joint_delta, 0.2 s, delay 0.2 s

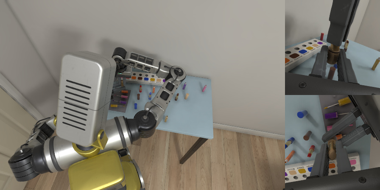R joints 87 55 -74 115 -85 104 -94, 393 -222 187, 0 0 -100, 44 90 0, 14. L joints 45 7 -68 85 -60 26 -74, 393 -223 149, -2 -100 0, -100 2 0, 18. Torso joints 358. Base. Camera -216 -89 999, 50 -22 -84, -35 -94 3

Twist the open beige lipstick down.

R499497500494502504979497 L501500499501499499502482 B500500500
